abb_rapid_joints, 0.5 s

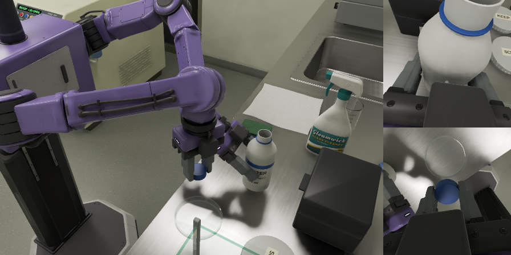R joints 109 1 76 42 74 118 -152, 620 -30 180, 0 0 -100, -47 -88 0, 36. L joints 117 23 45 92 -126 -50 118, 711 127 97, 86 -1 -51, -1 -100 0, 71. Torso joints 753. Camera 851 -455 708, -38 66 -65, 86 50 0
T_ROB_R: MoveAbsJ [109.2,0.6,75.6,41.5,73.6,117.5,-151.8], vmax, fine, tool0;
T_ROB_R: g_MoveTo 36.2;
T_ROB_L: MoveAbsJ [117.0,22.8,45.0,91.7,-126.3,-50.1,117.8], vmax, fine, tool0;
T_ROB_L: g_MoveTo 70.9;
Set_torso [752.8];

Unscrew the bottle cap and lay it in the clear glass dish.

T_ROB_R: MoveAbsJ [101.8,4.6,77.0,49.1,72.0,108.0,-143.3], vmax, fine, tool0;
T_ROB_R: g_MoveTo 26.3;
T_ROB_L: MoveAbsJ [109.0,15.2,43.7,72.7,-120.0,-49.6,116.4], vmax, fine, tool0;
T_ROB_L: g_MoveTo 61.0;
